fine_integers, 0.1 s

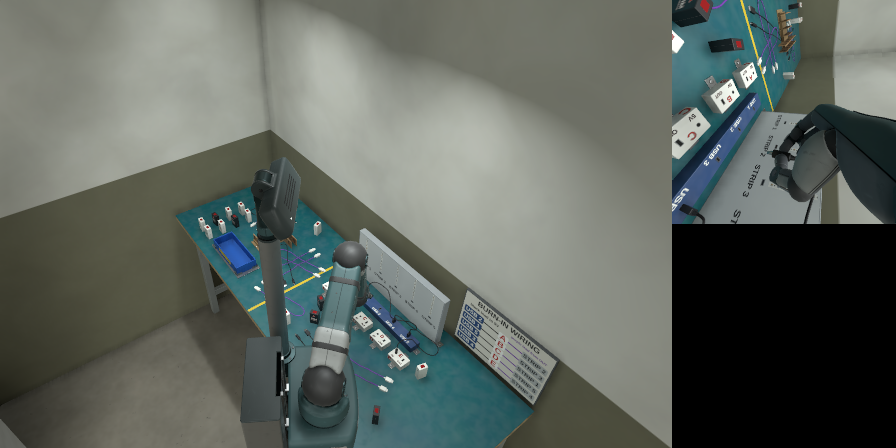R 270 575 195, 62 28 -73, -39 92 3, 0, tips 17 35 107, 18 55 110, 6 46 62. Base. Camera 25 -674 1617, 7 76 -65, 100 -8 1
27029,57484,19539,-4637,23620,2212,0,1750,3542,10673,1847,5491,10951,646,4560,6223,0,0,0

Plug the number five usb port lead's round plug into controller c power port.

25165,58841,15902,-4995,23552,2434,18,2254,6209,8665,2549,2873,8538,647,4560,6236,1,0,-1
